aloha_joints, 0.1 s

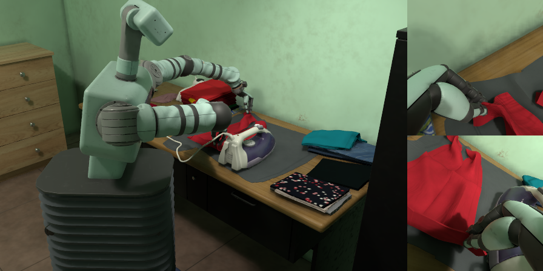R joints 103 -7 -91 77 -147 69 -103, 352 285 53, -16 14 -98, 86 50 -7, 0, tips 12 36 105, 19 44 106, 4 40 105. L joints 51 82 -66 42 139 -49 28, 519 668 37, 10 -42 -90, -67 -70 25, 0, tips 11 -32 105, 18 -41 105, 3 -39 105. Torso joints 183. Camera 331 -1213 788, -2 91 -42, 100 2 -1
[0.891, 1.431, -1.143, 0.733, 2.417, -0.862, 0.483, 0.00, 0.011, -0.032, 0.105, 0.018, -0.041, 0.105, 0.003, -0.039, 0.105, 1.792, -0.126, -1.584, 1.350, -2.568, 1.198, -1.804, 0.00, 0.012, 0.036, 0.105, 0.019, 0.044, 0.106, 0.004, 0.040, 0.105, 0.183]

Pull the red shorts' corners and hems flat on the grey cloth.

[0.935, 1.417, -1.189, 0.727, 2.334, -0.876, 0.511, 0.00, 0.019, -0.075, 0.076, 0.013, -0.012, 0.086, 0.005, -0.024, 0.095, 1.793, -0.127, -1.584, 1.350, -2.568, 1.199, -1.803, 0.00, 0.020, 0.080, 0.074, 0.014, 0.012, 0.086, 0.004, 0.028, 0.096, 0.183]
